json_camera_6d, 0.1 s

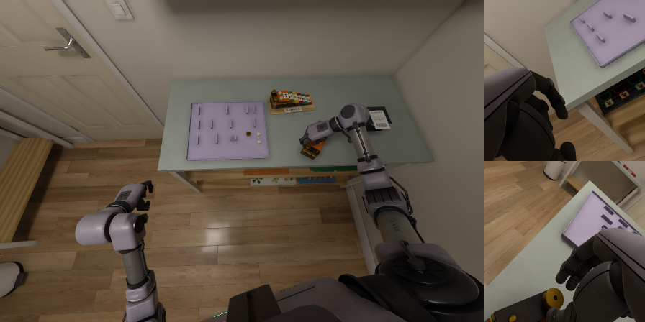R 327 -81 780, 0 35 94, -100 9 -4, 30, tips 15 24 124, 22 69 125, 5 70 125, -11 40 66, -27 38 59. L -359 142 629, 0 36 93, 15 92 -36, 15, tips 15 -25 109, 23 -67 109, 5 -43 74, -11 -40 66, -27 -38 59. Base. Head -17 69. Camera 784, 0 -36 -93
{"right": {"position": [0.327, -0.081, 0.780], "rotation": [0.098, 0.931, -0.352, -0.995, 0.091, -0.037], "gripper": 0.030, "thumb": [0.015, 0.024, 0.124], "index": [0.022, 0.069, 0.125], "middle": [0.005, 0.070, 0.125], "ring": [-0.011, 0.040, 0.066], "little": [-0.027, 0.038, 0.059]}, "left": {"position": [-0.359, 0.142, 0.629], "rotation": [0.989, -0.136, 0.054, 0.146, 0.922, -0.359], "gripper": 0.015, "thumb": [0.015, -0.025, 0.109], "index": [0.023, -0.067, 0.109], "middle": [0.005, -0.043, 0.074], "ring": [-0.011, -0.040, 0.066], "little": [-0.027, -0.038, 0.059]}, "base": [0.000, 0.000, 0.000], "head": [-0.299, 1.201]}

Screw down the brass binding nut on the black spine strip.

{"right": {"position": [0.326, -0.078, 0.787], "rotation": [0.202, 0.913, -0.354, -0.979, 0.187, -0.075], "gripper": 0.030, "thumb": [0.015, 0.024, 0.124], "index": [0.022, 0.069, 0.125], "middle": [0.005, 0.069, 0.125], "ring": [-0.011, 0.040, 0.066], "little": [-0.027, 0.038, 0.060]}, "left": {"position": [-0.359, 0.142, 0.629], "rotation": [0.989, -0.136, 0.053, 0.146, 0.922, -0.359], "gripper": 0.015, "thumb": [0.015, -0.025, 0.109], "index": [0.023, -0.067, 0.109], "middle": [0.005, -0.043, 0.074], "ring": [-0.011, -0.040, 0.066], "little": [-0.027, -0.037, 0.059]}, "base": [0.000, 0.000, 0.000], "head": [-0.296, 1.201]}
